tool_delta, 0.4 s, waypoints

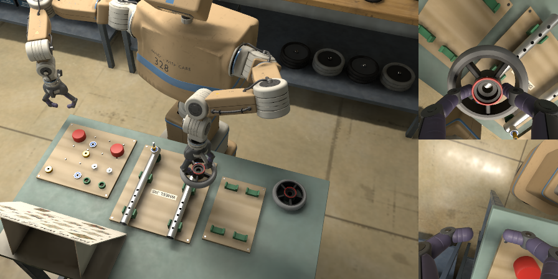R -586 1297 1108, 0 100 0, 100 0 -7, 37, tips 0 -27 130, 0 27 130. L -24 1177 739, 0 100 -1, -87 0 -48, 37, tips 0 25 145, 0 -28 146. Base. Camera 1344, 1 81 59, 100 -1 0

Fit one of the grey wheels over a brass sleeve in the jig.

R500500500500500500499t500499500i500501500 L353551504500499499485t500471486i500543478
